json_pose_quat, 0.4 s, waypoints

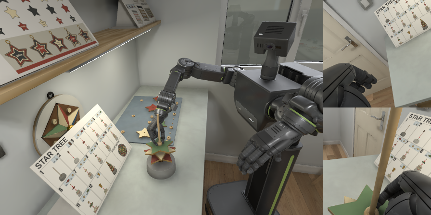R 573 89 154, -17 47 -87, 94 35 0, 9, tips 13 24 104, 13 53 105, 6 37 56, -8 35 49, -18 34 45. L 363 438 345, 0 0 -100, -100 0 0, 81, tips 13 10 103, 18 -89 104, 3 -90 105, -11 -90 102, -24 -88 86. Base. Camera 635 746 704, -11 -86 -49, -99 15 -5
{"right": {"position": [0.573, 0.089, 0.154], "rotation": [0.212, -0.550, -0.794, -0.148], "gripper": 0.009, "thumb": [0.013, 0.024, 0.104], "index": [0.013, 0.053, 0.105], "middle": [0.006, 0.037, 0.056], "ring": [-0.008, 0.035, 0.049], "little": [-0.018, 0.034, 0.045]}, "left": {"position": [0.363, 0.438, 0.345], "rotation": [0.001, 0.707, -0.707, 0.000], "gripper": 0.081, "thumb": [0.013, 0.010, 0.103], "index": [0.018, -0.089, 0.104], "middle": [0.003, -0.090, 0.105], "ring": [-0.011, -0.090, 0.102], "little": [-0.024, -0.088, 0.086]}, "base": [0.000, 0.000, 0.000]}

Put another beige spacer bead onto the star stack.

{"right": {"position": [0.573, 0.087, 0.169], "gripper": 0.014, "thumb": [0.013, 0.020, 0.105], "index": [0.013, 0.056, 0.105], "little": [-0.017, 0.034, 0.045]}, "left": {"position": [0.363, 0.438, 0.346]}, "base": [0.000, 0.000, 0.001]}
